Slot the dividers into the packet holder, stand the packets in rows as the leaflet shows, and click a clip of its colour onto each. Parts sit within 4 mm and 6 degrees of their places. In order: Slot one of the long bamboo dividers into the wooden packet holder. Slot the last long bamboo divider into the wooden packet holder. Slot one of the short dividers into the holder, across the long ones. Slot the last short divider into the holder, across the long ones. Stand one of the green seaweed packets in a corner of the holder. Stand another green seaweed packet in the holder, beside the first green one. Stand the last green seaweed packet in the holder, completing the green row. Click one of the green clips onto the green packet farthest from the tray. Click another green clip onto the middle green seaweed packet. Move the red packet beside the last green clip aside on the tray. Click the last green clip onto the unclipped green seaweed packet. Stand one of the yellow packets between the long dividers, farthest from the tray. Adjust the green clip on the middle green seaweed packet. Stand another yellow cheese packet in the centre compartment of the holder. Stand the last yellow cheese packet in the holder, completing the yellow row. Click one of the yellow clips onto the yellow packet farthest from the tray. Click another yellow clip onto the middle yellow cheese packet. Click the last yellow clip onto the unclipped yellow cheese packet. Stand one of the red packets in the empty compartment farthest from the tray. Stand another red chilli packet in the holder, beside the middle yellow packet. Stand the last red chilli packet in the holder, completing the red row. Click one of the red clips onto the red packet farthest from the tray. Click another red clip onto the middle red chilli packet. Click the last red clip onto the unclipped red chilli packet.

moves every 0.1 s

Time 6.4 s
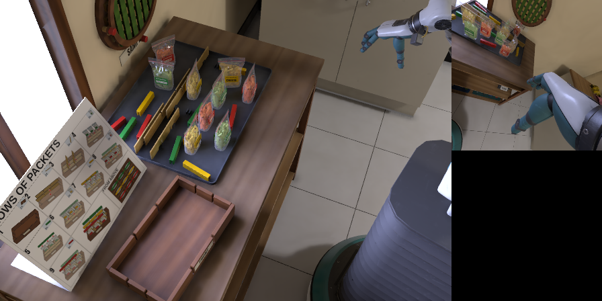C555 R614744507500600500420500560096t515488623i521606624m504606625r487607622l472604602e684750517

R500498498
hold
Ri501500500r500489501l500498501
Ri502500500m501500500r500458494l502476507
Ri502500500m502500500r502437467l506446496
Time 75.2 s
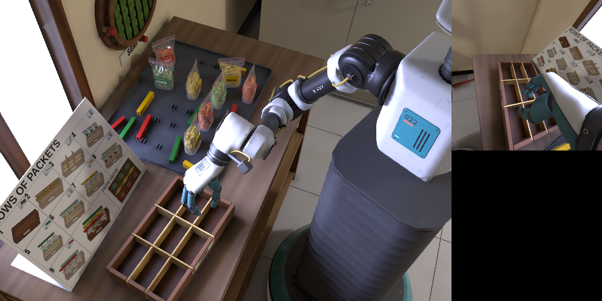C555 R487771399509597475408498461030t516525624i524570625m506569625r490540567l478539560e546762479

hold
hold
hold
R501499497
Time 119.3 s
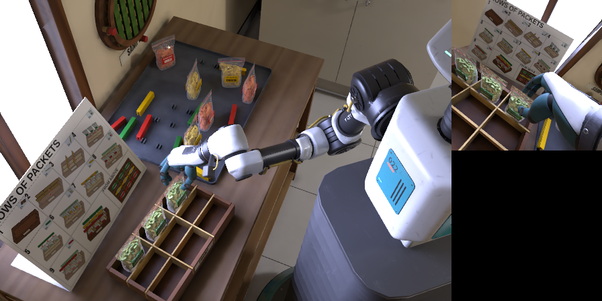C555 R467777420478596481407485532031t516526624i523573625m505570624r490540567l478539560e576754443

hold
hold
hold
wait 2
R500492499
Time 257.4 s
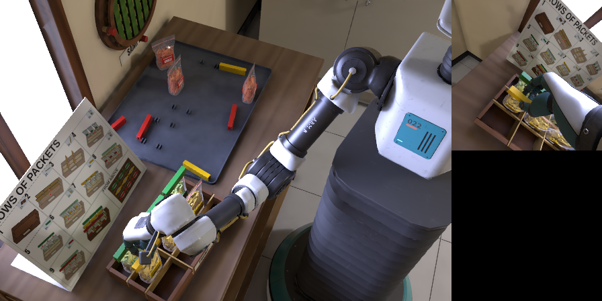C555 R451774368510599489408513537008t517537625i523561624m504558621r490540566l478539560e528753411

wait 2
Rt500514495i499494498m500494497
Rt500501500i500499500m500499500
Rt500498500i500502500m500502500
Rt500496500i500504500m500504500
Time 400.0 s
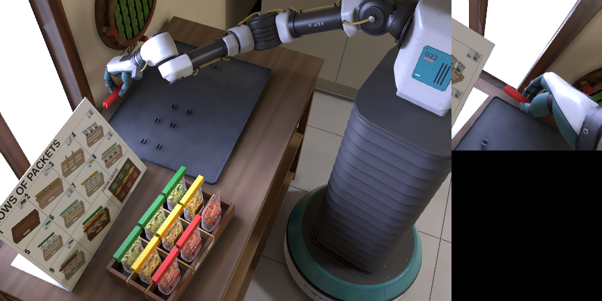C555 R420764492477597489408482534008t517535625i521559624m504557621r490540566l478539559e529732519

hold
hold
hold
hold
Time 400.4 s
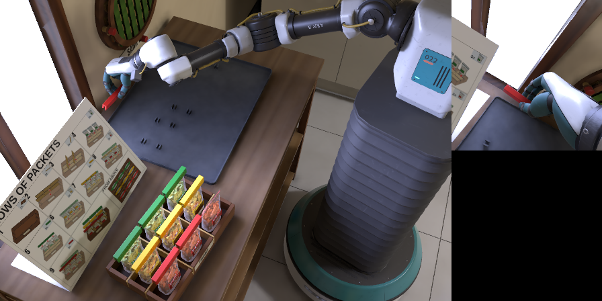C555 R420764490477597490408482534008t517535625i521559624m504557621r490540566l478539559e529731519

hold
hold
hold
R505488495
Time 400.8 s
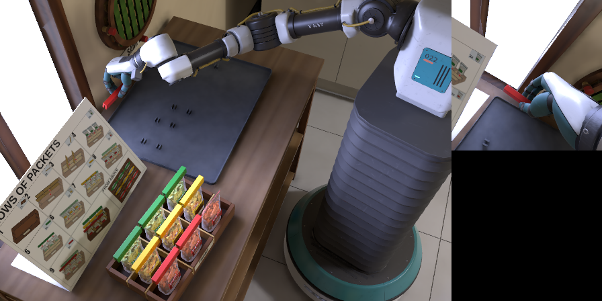C555 R420764491477597490408482534008t517535625i521559624m504557621r490540566l478539559e529731519

R511479489500500499500
R522479477499500498500
R532488466498500496500
R538494458498500496500
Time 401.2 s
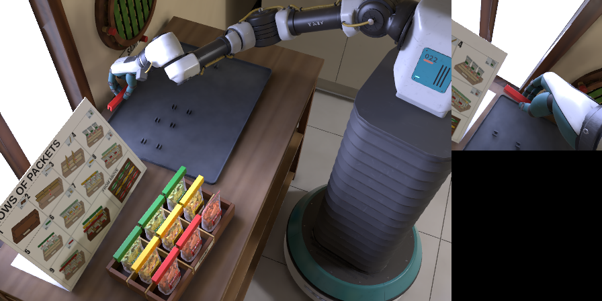C555 R427758483479597488408485535008t517535625i521559624m504557621r490540566l478539559e530730522

R539497455498500495500
R540499454497500495500
R539499455497500495500
R539498455498500495500
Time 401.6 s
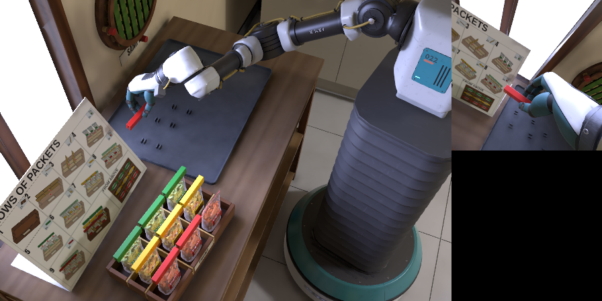C555 R443758465485598485407491536008t517535625i521559624m504557621r490540566l478539559e532739514

R540498454498500495500
R540498454498500495500
R540499455498500495500
R539498456498501495500
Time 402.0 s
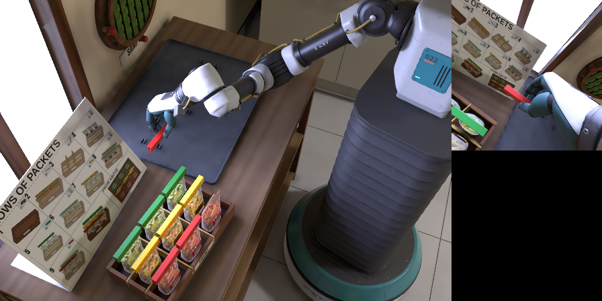C555 R459758447491598482407498536008t517535625i521559624m504557621r490540566l478539559e537750496

R539498455498501495500
R539498455498500496500
R539499455498500496500
R539499457497500496500
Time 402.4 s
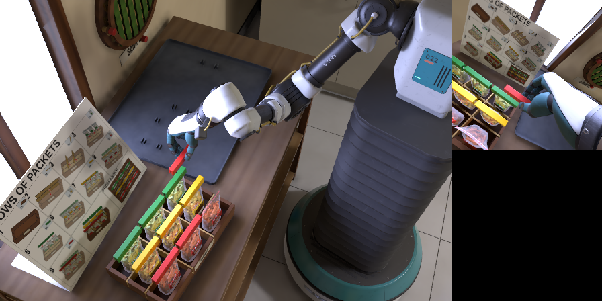C555 R474758428497598480407505537008t517535625i521559624m504557621r490540566l478539559e547757473

R539498456497500495500
R538499458498500495500
R533502462498500496500
R523512475
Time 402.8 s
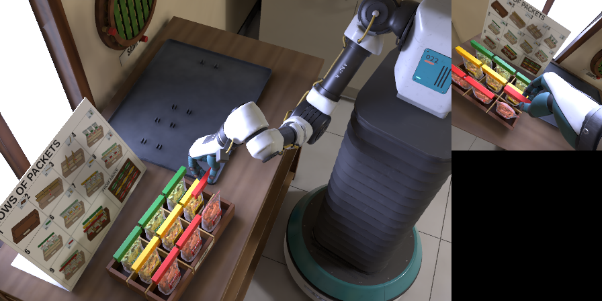C555 R489758411503597476408512537008t517535625i521559624m504557621r490540566l478539559e559757455

R512519488499500499500
R505515498
R502505500
hold
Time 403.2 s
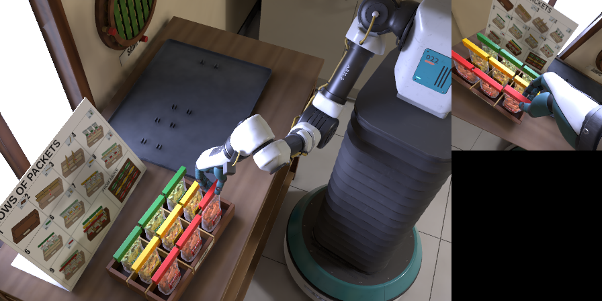C555 R492764408504597475408513537008t517535625i521559624m504557621r490540566l478539559e563759454

hold
hold
R501504500499500500500
R501509501497499501500
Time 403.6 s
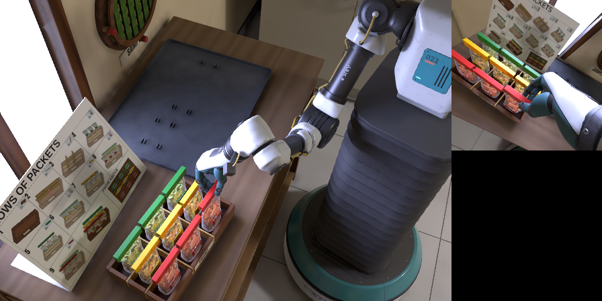C555 R492765408504597475408513537008t517535625i521559624m504557621r490540566l478539559e563759455

R501513501
R501512501
R501514500
R501515500
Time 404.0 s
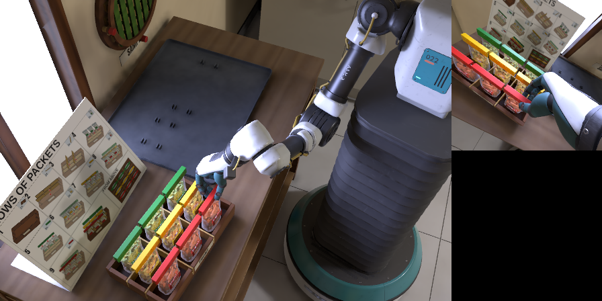C555 R491772408504596473407513535008t517535625i521559624m504557621r490540566l478539559e565762458

R501517500
R502516500
R502513500
R502512500
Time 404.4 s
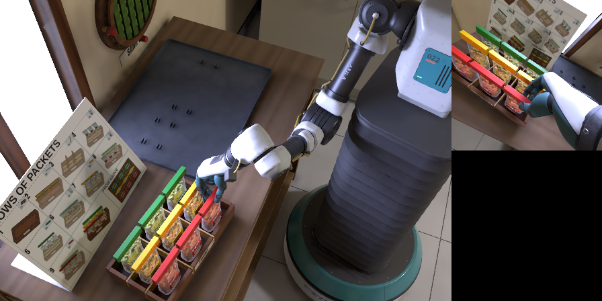C555 R491774408502596472407512535007t517535625i521559623m504557620r490540566l478539559e566763460

hold
R502510499
R502505499
R502498499
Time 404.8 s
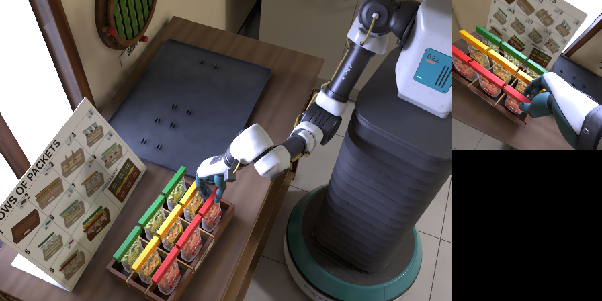C555 R491774408503596472407513535007t517535625i521559623m504557621r490540566l478539559e566763460

R502492499
R502487499
R502487500
hold
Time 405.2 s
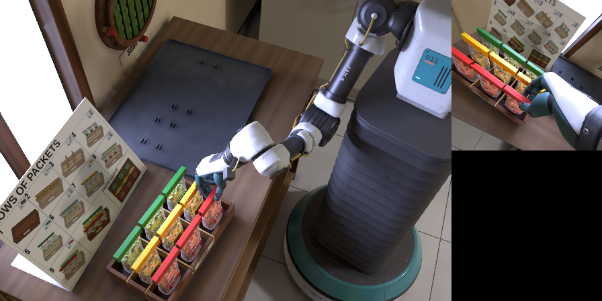C555 R491771408504596473407513536008t517535625i521559624m504557621r490540566l478539559e565762458

hold
hold
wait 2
R502501501499500502500
R502504502498500504500
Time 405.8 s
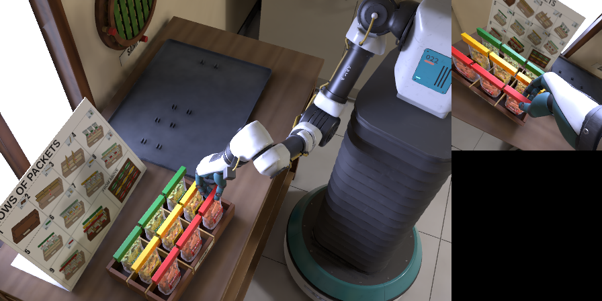C555 R491771408503596473407513535008t517535625i521559624m504557621r490540566l478539559e566762458

R502507502
R502506501
R501503500499500501500
hold
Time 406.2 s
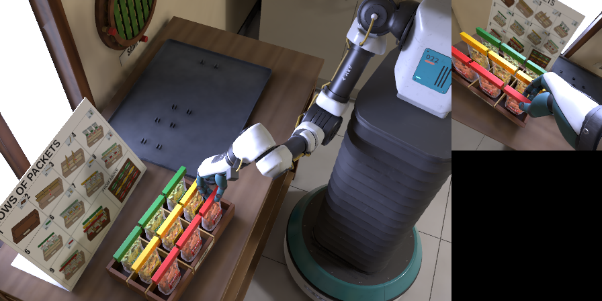C555 R491774408500596471407511535008t517535625i521559624m504557621r490540566l478539559e568764460

R501500499
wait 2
Rt500514496i500493498m501495498
Rt499500500i500499500m500499500
Rt500498500i500502500m500502500
Rt500496500i500504500m499504500
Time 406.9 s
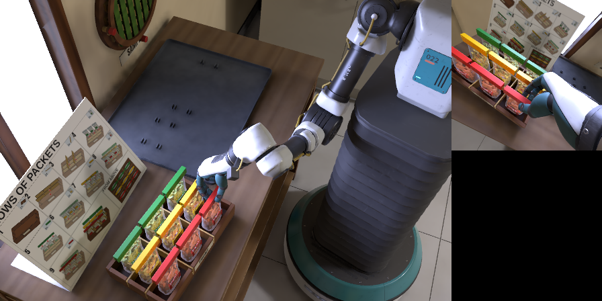C555 R491774408500596471407510535012t517532626i521561624m504558621r490540566l478539559e568764461

Rt500487499i500512501m500513502
Rt499488498i501514501m501514503
Rt498493499i502508501m502508503
Ri502500500m502503502
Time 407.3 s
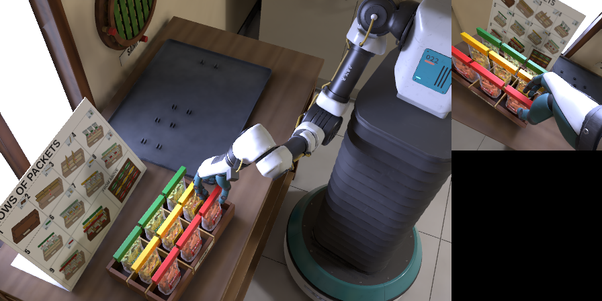C555 R491774408500596471407510535035t516522624i522573625m505571624r490540566l478539559e568764461

Rt499501500
Ri501498500m501501501
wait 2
R502492501
R502482501
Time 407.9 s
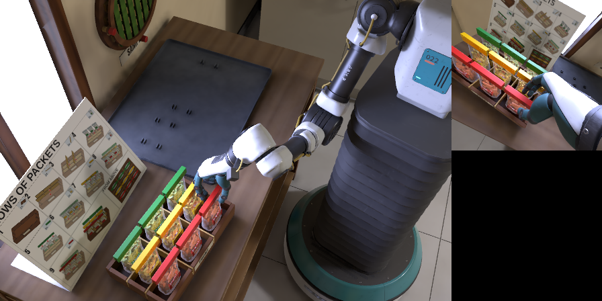C555 R491774408500596471407511535034t515523624i524571625m506572625r490540566l478539559e568764460

R501469501
R501459501m500499500
R501462502
R501478502
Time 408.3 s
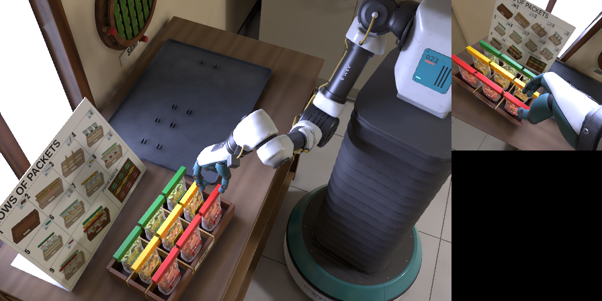C555 R491760408499595470407510535033t515523624i524571625m506571625r490540566l478539559e564760456

R501493501
hold
hold
R500491517502500502500t500488500i500513500m500512500
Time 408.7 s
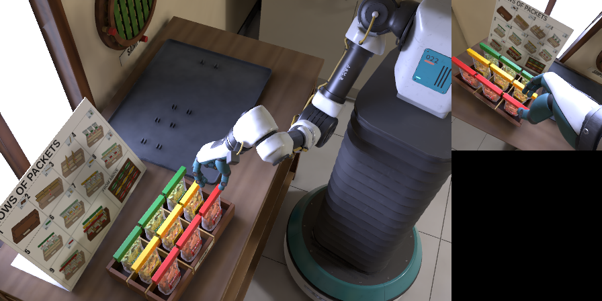C555 R491759409500596471407510535034t515522624i524571625m506571625r490540566l478539559e563760456

R498485536504500505500t500476500i500524500m500523500
R496486549505500507500t500469499i500532499m500532500
R496493551505500507500t500477499m500524500
R496496551506500507500t500487498m500513499
